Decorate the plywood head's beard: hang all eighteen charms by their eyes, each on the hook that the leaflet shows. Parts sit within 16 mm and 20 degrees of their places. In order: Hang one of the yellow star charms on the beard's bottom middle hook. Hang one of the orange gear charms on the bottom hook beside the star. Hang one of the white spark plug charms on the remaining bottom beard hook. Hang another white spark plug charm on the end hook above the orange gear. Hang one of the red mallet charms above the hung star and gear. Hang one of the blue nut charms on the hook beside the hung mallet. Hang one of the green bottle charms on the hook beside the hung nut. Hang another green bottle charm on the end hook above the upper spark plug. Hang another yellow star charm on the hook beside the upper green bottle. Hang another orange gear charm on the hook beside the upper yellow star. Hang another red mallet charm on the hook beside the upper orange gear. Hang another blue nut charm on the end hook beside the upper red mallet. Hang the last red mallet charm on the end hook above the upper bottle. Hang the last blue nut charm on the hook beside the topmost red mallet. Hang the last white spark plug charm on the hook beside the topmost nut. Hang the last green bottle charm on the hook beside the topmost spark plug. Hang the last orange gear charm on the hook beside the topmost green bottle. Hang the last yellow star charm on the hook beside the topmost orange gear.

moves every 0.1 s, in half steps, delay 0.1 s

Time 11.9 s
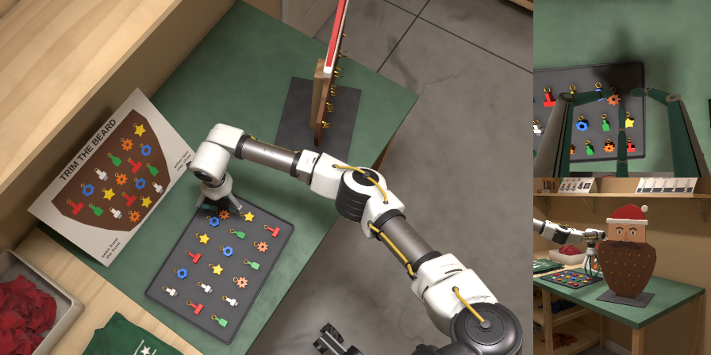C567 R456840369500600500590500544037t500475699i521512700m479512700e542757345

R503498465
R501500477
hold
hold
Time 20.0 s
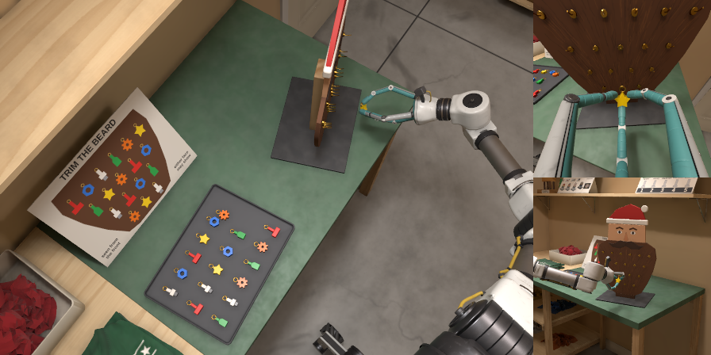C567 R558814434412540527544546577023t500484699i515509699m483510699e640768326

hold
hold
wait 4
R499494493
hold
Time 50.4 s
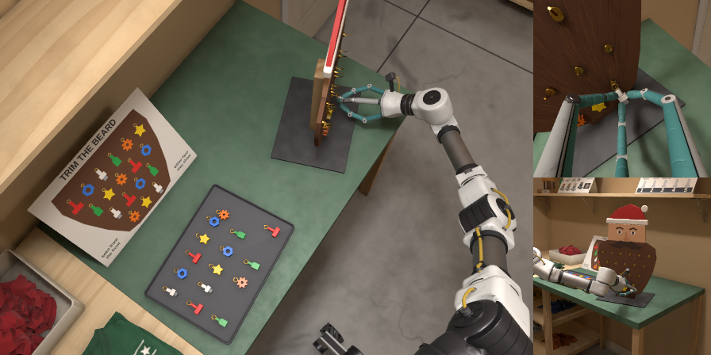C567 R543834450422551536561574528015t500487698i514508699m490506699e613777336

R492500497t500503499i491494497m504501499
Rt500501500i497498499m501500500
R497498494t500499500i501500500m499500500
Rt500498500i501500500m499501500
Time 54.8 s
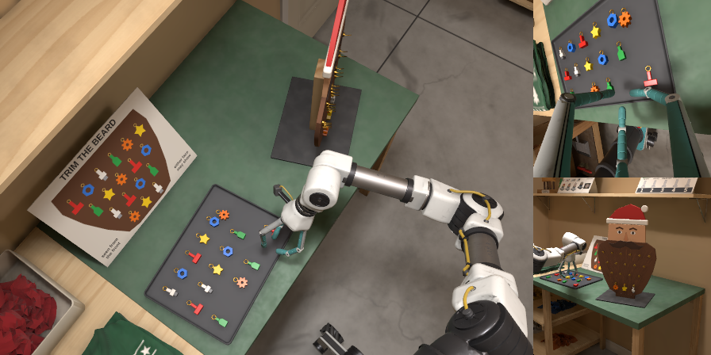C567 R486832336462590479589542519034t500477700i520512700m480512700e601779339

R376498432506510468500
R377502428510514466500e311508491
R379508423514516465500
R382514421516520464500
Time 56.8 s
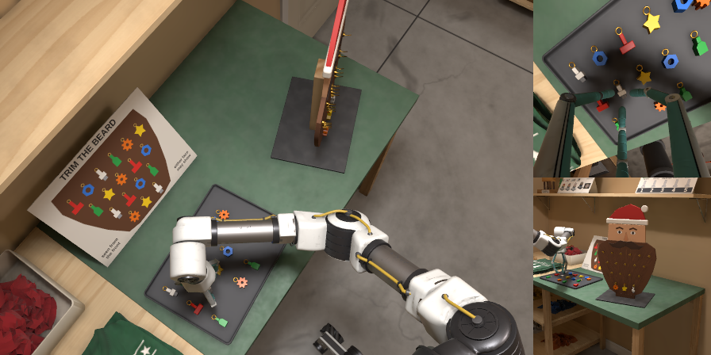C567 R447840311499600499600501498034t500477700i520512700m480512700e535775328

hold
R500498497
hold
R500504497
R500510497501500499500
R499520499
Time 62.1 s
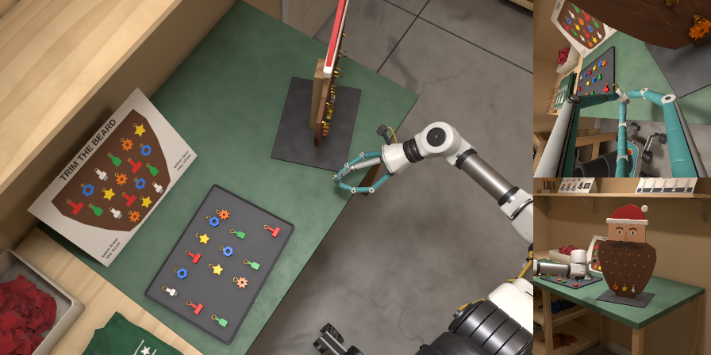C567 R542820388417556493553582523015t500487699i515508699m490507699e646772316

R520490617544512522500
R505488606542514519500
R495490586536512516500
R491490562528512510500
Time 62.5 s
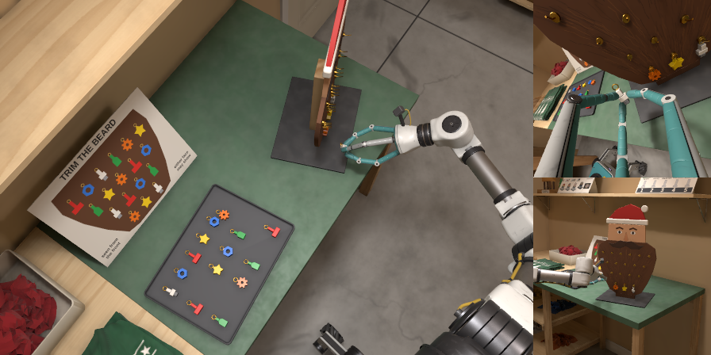C567 R544819407412546509546581538015t500488699i515508699m490507699e638779316

R492492539520508507500
R496492520513506502500
R497494508
hold
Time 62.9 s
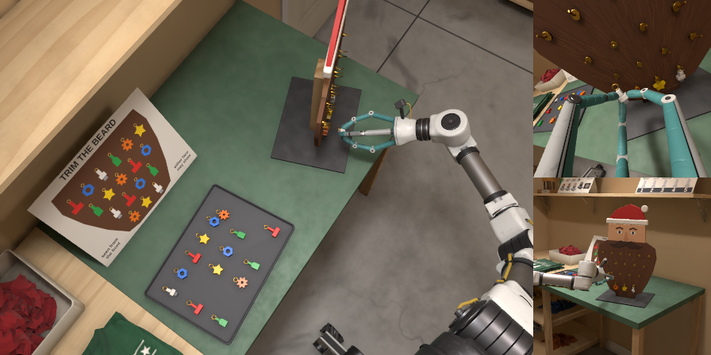C567 R543817415411541518544578545015t500488699i515508699m490507699e635782316

hold
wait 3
R500496497
R500494497
hold
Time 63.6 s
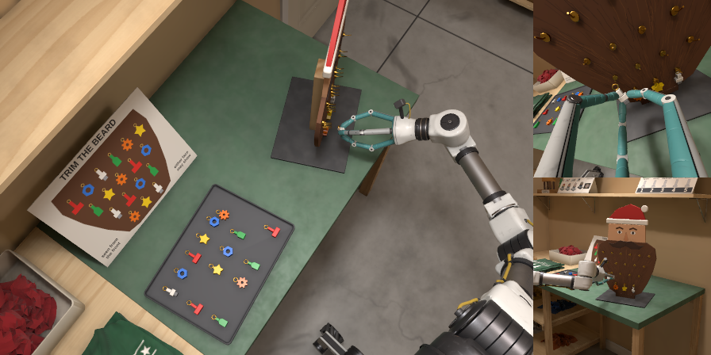C567 R542817415411541518545577545015t500488699i515508699m490507699e635782316

hold
R499496496
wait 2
R496498498
R492498500
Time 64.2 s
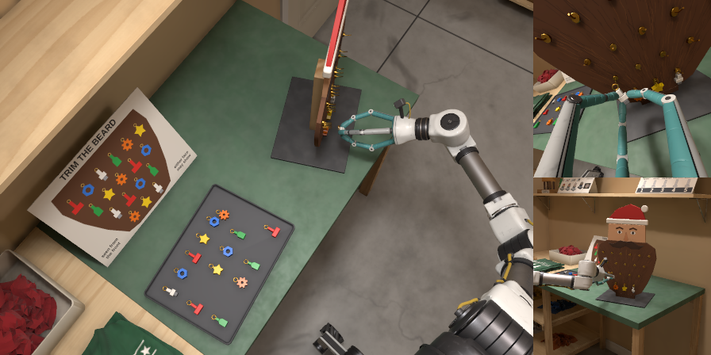C567 R542817415411541518545577545015t500488699i515508699m490507699e635782316

R484498501
R482498501
R480500502
R479502503
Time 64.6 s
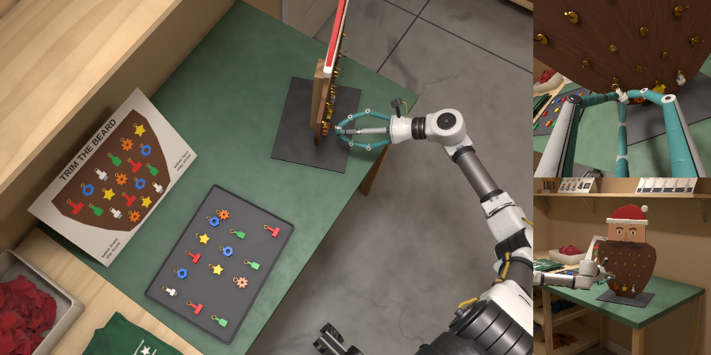C567 R539817416411541518545577545015t500488699i515508699m490507699e633782317

R479504503
R477504502
R482504501
R483502499
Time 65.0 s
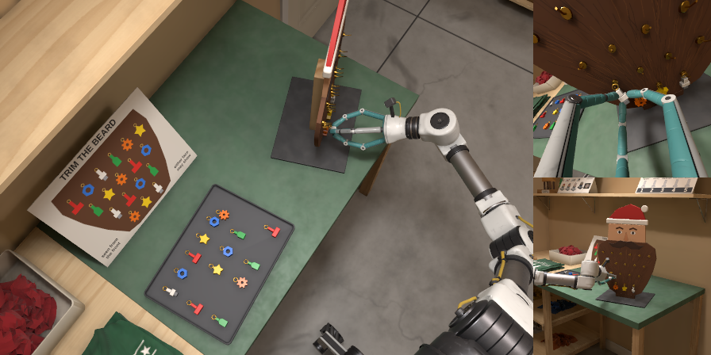C567 R536819417411541518545577545015t500488699i515508699m490507699e631783319

R489502499
R490500498t500504498i490493496m504500499
R496500498t500501500i497498499m501500500
R497500497t500499500i501500500m499500500
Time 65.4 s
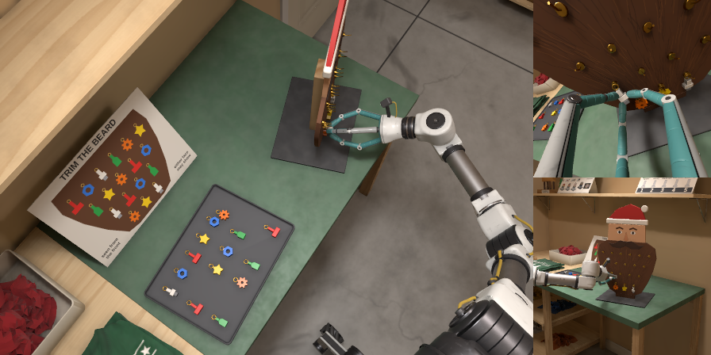C567 R534819418411541518545577545015t500487699i515508699m490507699e629784319

Rt500499500i501500500m499501500
Rt500498500i501501500m498502500
Rt500497500i502501500m498502500
Rt500493500i505503500m494504500
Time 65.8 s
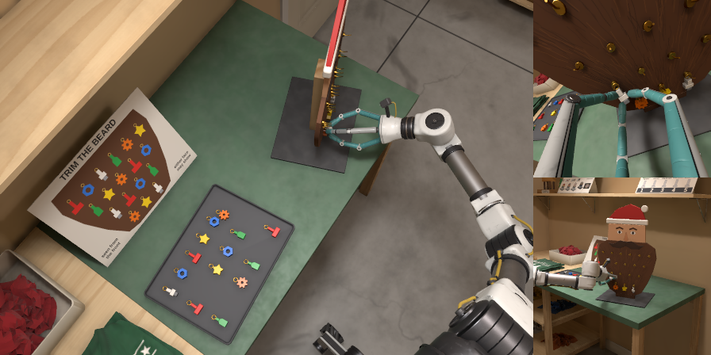C567 R534820418411541518545577545022t500484699i518510700m487508699e629784319

Rt500493500m493504500
Ri502501500
Rt500497501i499500500m497501501
R504494496t500500501
R510492493
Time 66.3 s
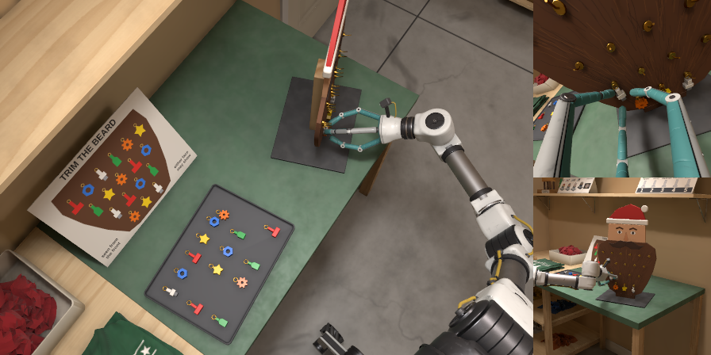C567 R534820418411541518545577545034t500477700i520512700m480512700e629784319

R520486492
R529482490
R536482483499498499500
R540482472497496494500
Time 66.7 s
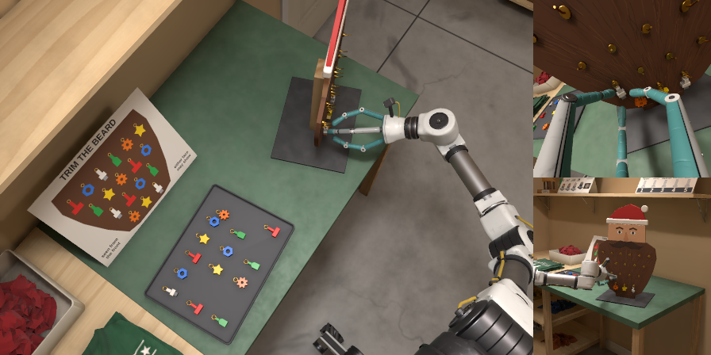C567 R538818416411541518545577545033t500478700i520512700m480512700e633782318

R538488455494490487500
R533496435490486477500
R520502412486480467500e556440505
R504508391485476457500e556426514
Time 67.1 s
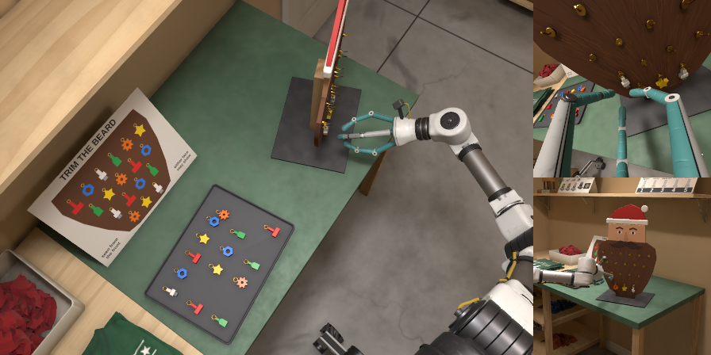C567 R544817408414550511549575544033t500478700i520512700m480512700e642775317

R482510382488474451500e544418528
R461510376492472450500e526416541
R443510378498472453500e509426549
R433512379502474458500e490444552
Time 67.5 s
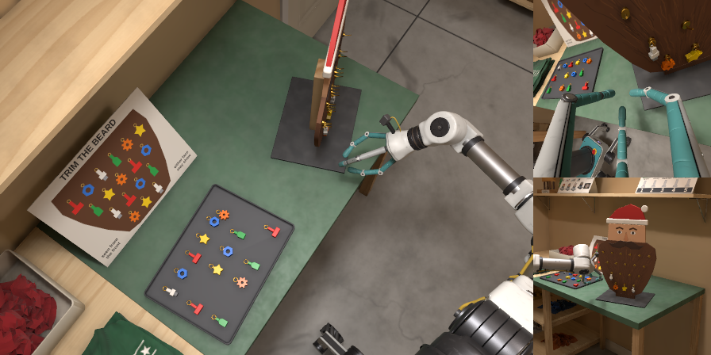C567 R540821385433574495563560550033t500478700i520512700m480512700e648761323

R431514382505476463500e475470547
R428518385503480468500
R423522389503484470500
R414526394503488473500
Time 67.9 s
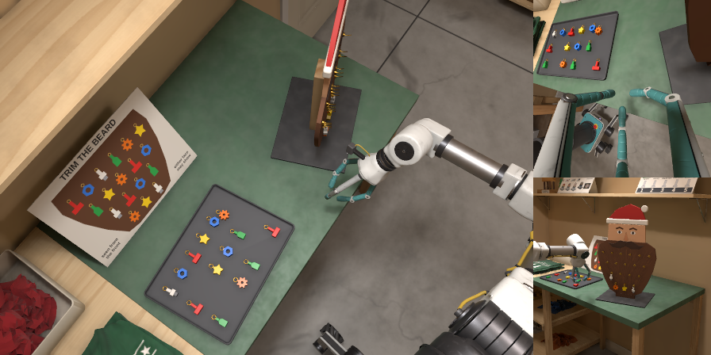C567 R531825367450586490567546558033t500478700i520512700m480512700e642758330

R404528406503494473500
R393528421504500469500
R385530445505506463500e343586535
R383532469506514459500
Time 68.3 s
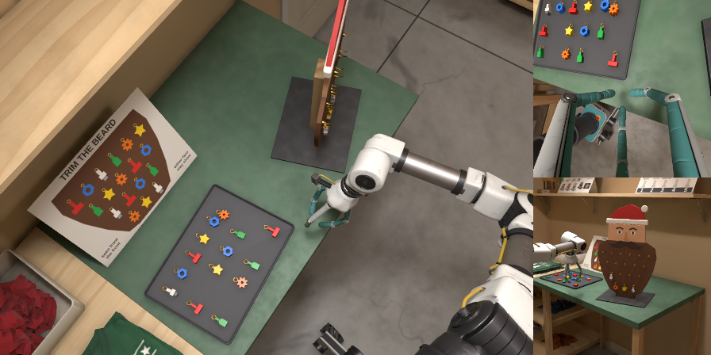C567 R513832351468594490573531561033t500478700i520512700m480512700e622771336

R387532489506518456500
R399530502508518458500
R422522509510514464500
R446514509511508474500
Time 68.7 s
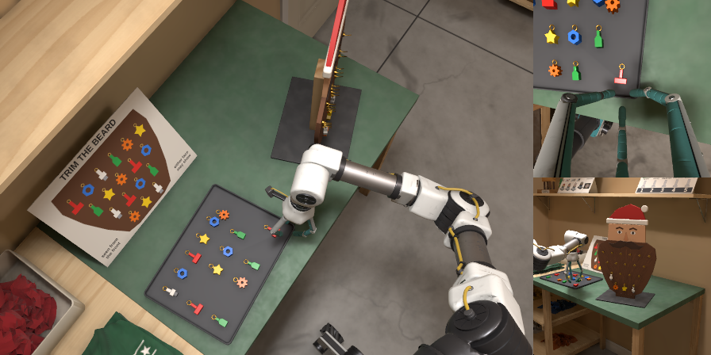C567 R497839351492600496584509554033t500478700i520512700m480512700e590779341

R469508507509504483500
R484504504
R493500504503502497500
R497498500
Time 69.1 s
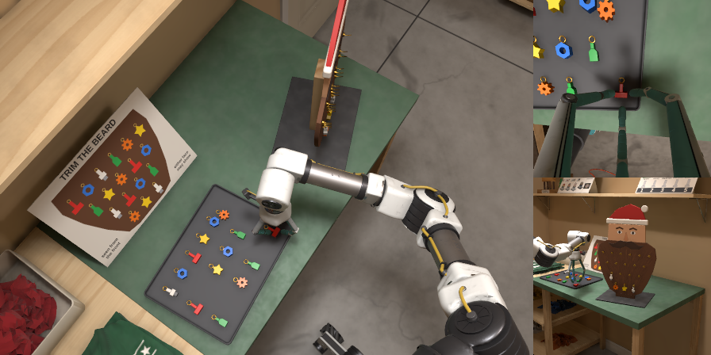C567 R493840353499600500585501552033t500478700i520512700m480512700e582778342

R499498499
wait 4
R500498497
hold
hold
R499504496500502497500
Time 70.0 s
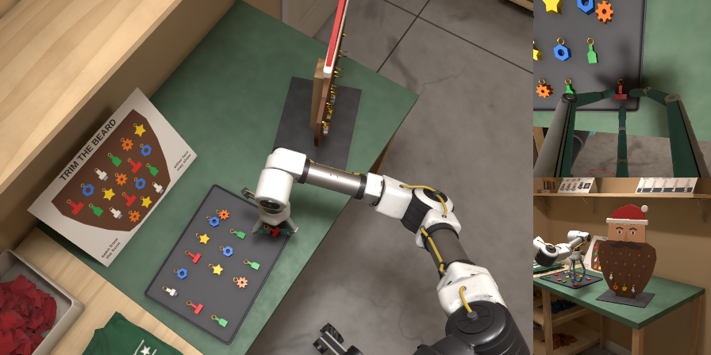C567 R493840353499600500586501552033t500478700i520512700m480512700e582778342

R497510494
R496518493
R497526494500502500500
R500528494500502500500
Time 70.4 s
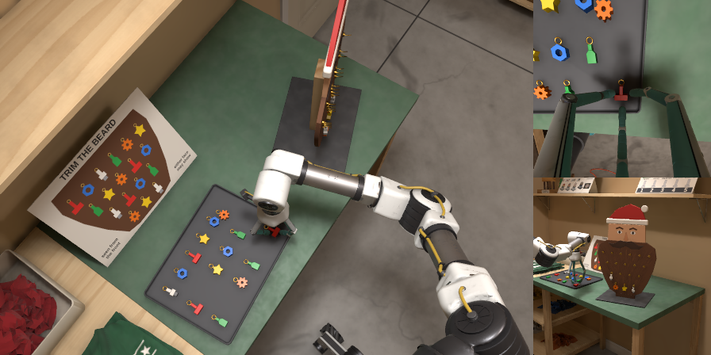C567 R493843352500600500586500551033t500478700i520512700m480512700e581779341

R499526496t500504500i497498500m503498500
R499520496t500506500i495497500m505497500
R500512497t500506500m505497500
R500506497t500506500i495497500m505497500
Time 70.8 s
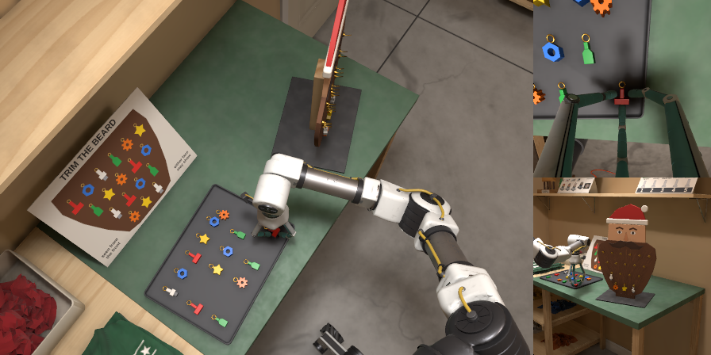C567 R492847352500600500586500550022t500484700i516509700m485509700e581781340

Rt500506500i495497500m505497500
Rt500506500m505497500
Rt500503499i497499499m504497499
Rt500506497i493497497m509494496
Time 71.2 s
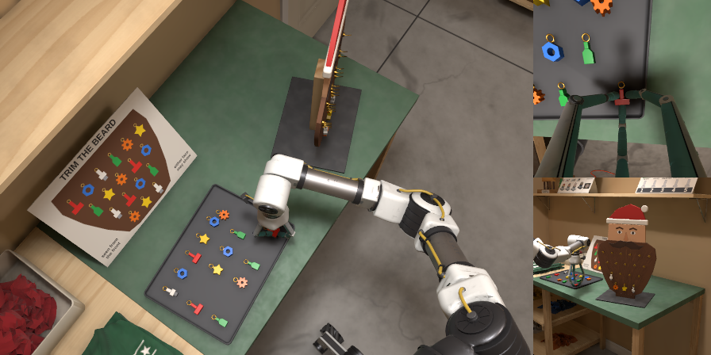C567 R493847352500600500586500550015t500488700i512506700m486508700e581780340

Rt500510496i488495495m515491494
Rt500510496i488495496m516490494
Ri490497497m515490495
hold
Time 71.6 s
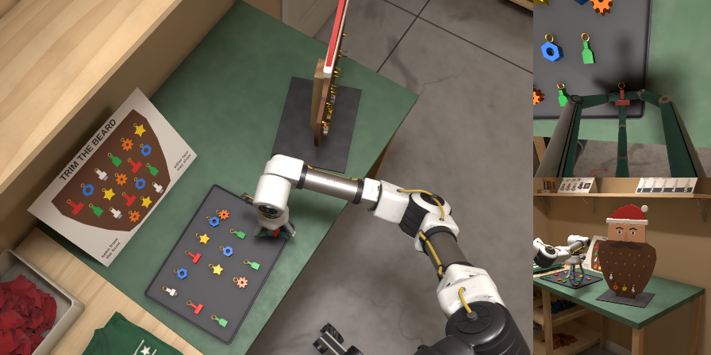C567 R493847352500600500586500550011t500490699i510504698m487508699e581781340

Ri490498497m514490494
hold
hold
R500494500
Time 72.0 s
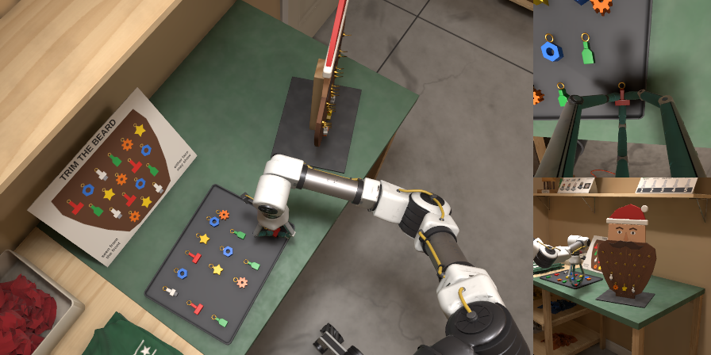C567 R493847352500600500586500550011t500490698i509505698m487508699e581781340

R500488500
R499476499i490499496m514489494
R502468496e503498503
R510462491498498504500
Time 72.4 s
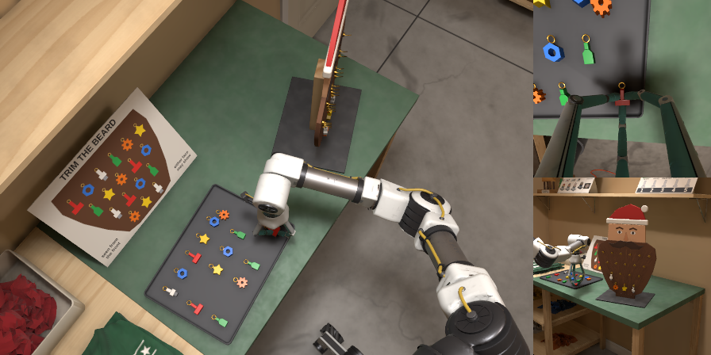C567 R492845352500600500586500550011t500490698i509505698m486508699e581780340

R525462486495494510500
R549460482490488522500i490499497
R573458479489480532500
R598454483487474539500i491500498m515489494
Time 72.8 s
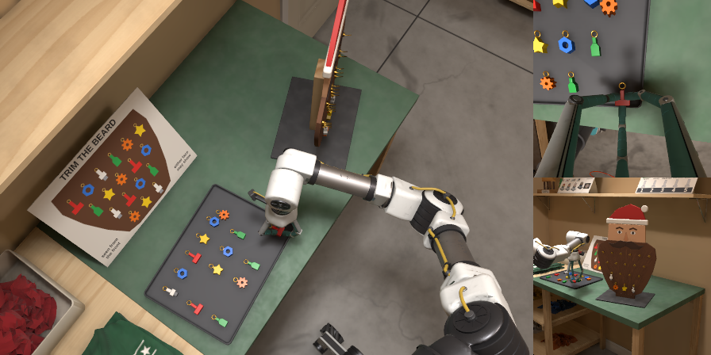C567 R499838350490599495583511555011t500490698i509505698m486508699e594779340

R612450495488472543500
R615452517490476542500e686436466
R610458538494482538500
R599464561497488532500
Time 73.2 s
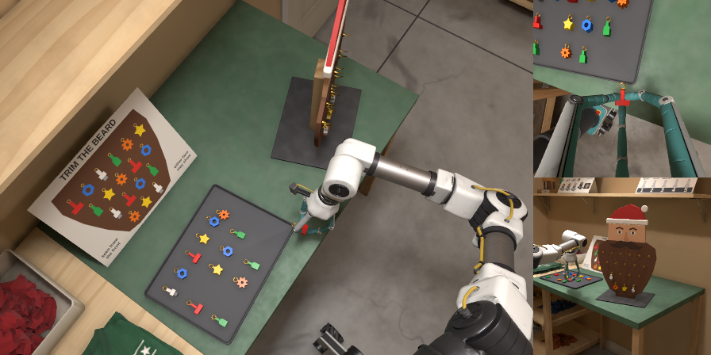C567 R517830351467593486568534565011t500491698i509506698m486508699e626769336

R592468581499494528500
R586472598500500527500t499507498
R581476607502504526500e563452475
R575478613506506527500e547476471
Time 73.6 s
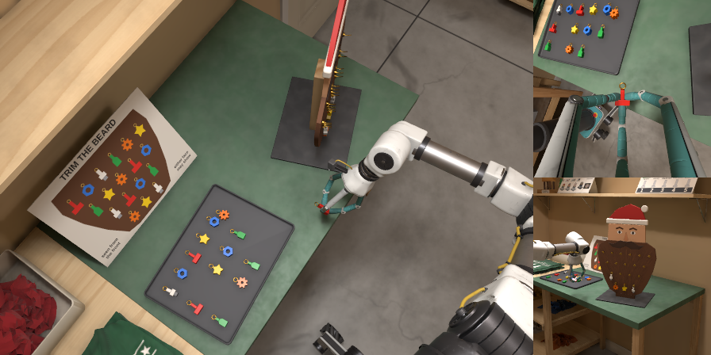C567 R531825367452586485560545566011t500490698i509506698m486508699e642757331

R571480614509508527500
R567482615514510530500
R563486613518510532500
R557490613522512534500t499507498i492501498
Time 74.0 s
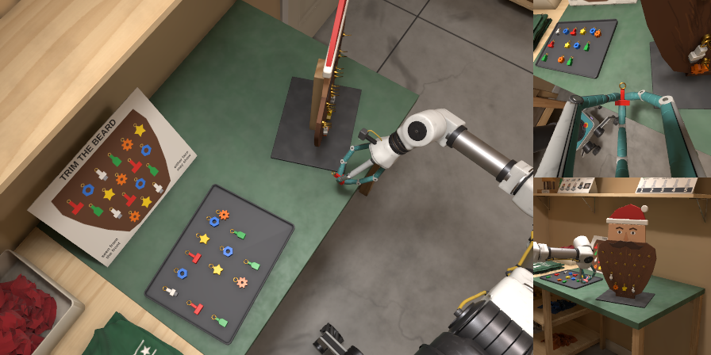C567 R543821391435575494554552567011t500490699i509506698m486508699e647758326

R548492616525512537500
R535492619531514537500
R518492621534514537500
R503492613535516533500
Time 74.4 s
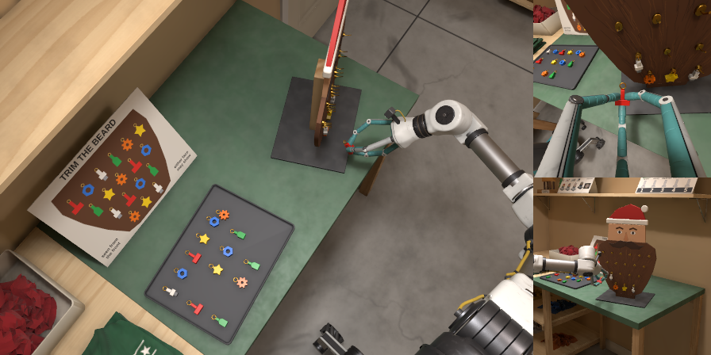C567 R548819410421561509548552571012t500491699i509506698m486508699e642769322

R492494599533514530500
R489494577526514522500
R490492555520510517500
R494492532514508509500t499507498m516488493
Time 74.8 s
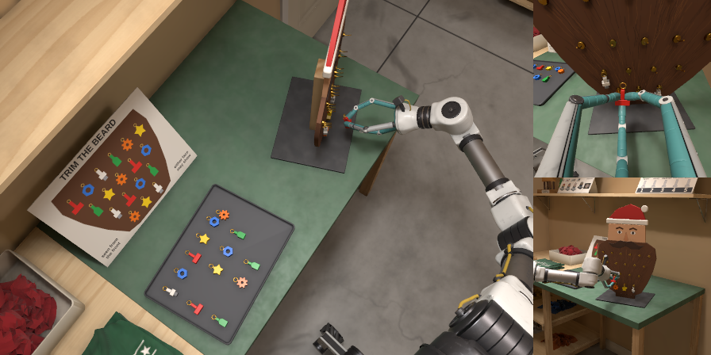C567 R546818427414546524546547575012t500491699i509506698m486508699e632779322

R496494517
hold
hold
hold
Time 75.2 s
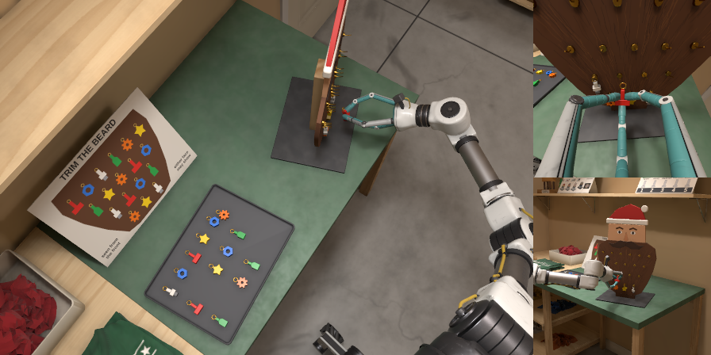C567 R545817429414543527547546576012t500491699i509506698m486508699e631780323

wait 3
R499496496
hold
hold
R496494496
R490494495
R485494495
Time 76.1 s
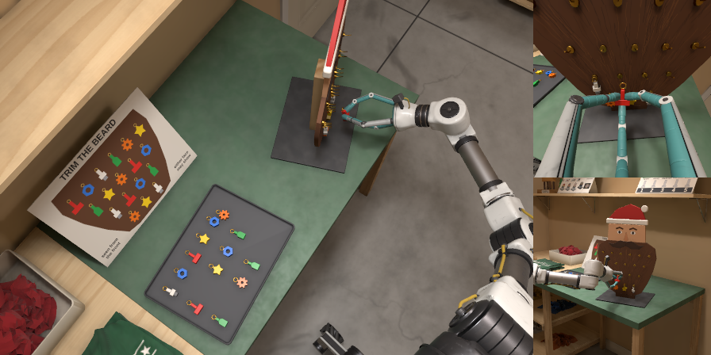C567 R544817429414543527547546576012t500491699i509506698m486508699e631780323

R480496496
R477498499
R476498500501500501500
R476502500
